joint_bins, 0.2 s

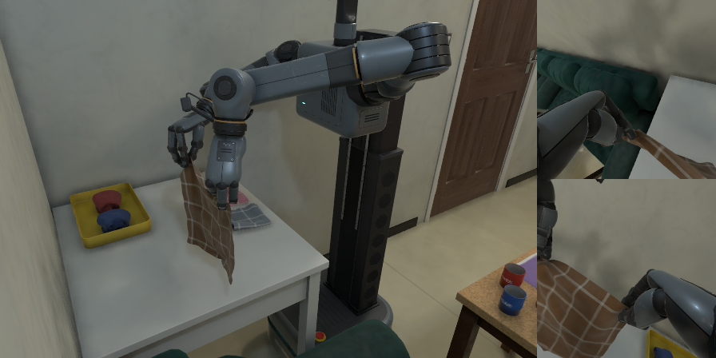R joints 56 37 -60 116 18 -74 82, 587 64 1075, 26 28 -92, 95 9 30, 0, tips 16 38 124, 24 51 125, 6 49 125, -13 47 121. L joints 107 79 -106 108 93 -74 108, 593 274 1081, -12 -36 -92, -49 -79 38, 0, tips 10 -54 119, 23 -37 119, 6 -60 130, -13 -48 120. Torso joints 686. Base. Camera 861 925 1477, -46 -76 -46, -86 51 0

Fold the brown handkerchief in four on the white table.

128 128 128 128 128 128 128 0 128 128 128 128 128 128 128 128 128 128 128 128 126 118 132 109 150 114 129 1 128 128 128 128 128 128 128 128 128 128 128 128 128 128 128 128
